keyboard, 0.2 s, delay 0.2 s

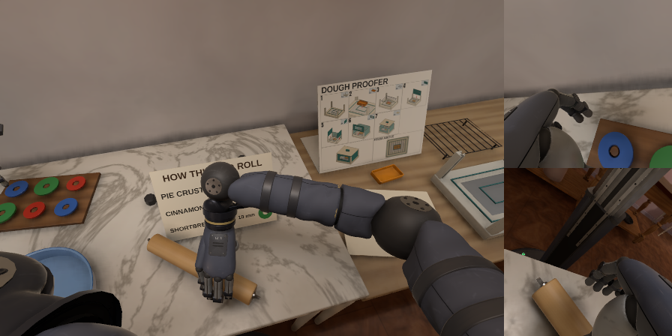R -51 561 170, 0 100 0, -7 0 -100, 71, tips 15 4 124, 21 90 125, 4 90 125, -12 91 122, -27 92 108. L -747 567 447, 0 100 0, 77 0 -63, 71, tips 15 -4 125, 24 -90 126, 6 -90 125, -10 -40 66, -22 -39 60. Base. Camera 656, 0 77 64, 100 0 0

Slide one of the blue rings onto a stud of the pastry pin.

R> a25 f4 w11 e7 L> x1
